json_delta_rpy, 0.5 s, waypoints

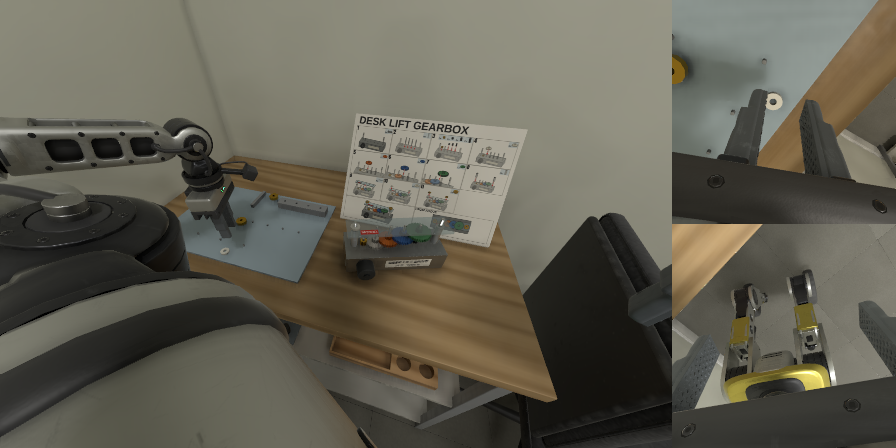R 300 -100 324, 0 0 -100, 0 -100 0, 110. L 187 507 99, 0 -1 -100, -67 -74 0, 27. Base. Head 45 43. Camera 98 59 464, 52 52 -68, 71 -71 0

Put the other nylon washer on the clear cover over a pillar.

{"right": {"position": {"x": 0.1, "y": 0.1, "z": 0.2}}, "left": {"position": {"x": -25.9, "y": 28.1, "z": -35.0}, "rotation": {"roll": 0.2, "pitch": 0.1, "yaw": 0.0}}, "head": {"pan": -0.1, "tilt": 0.0}}
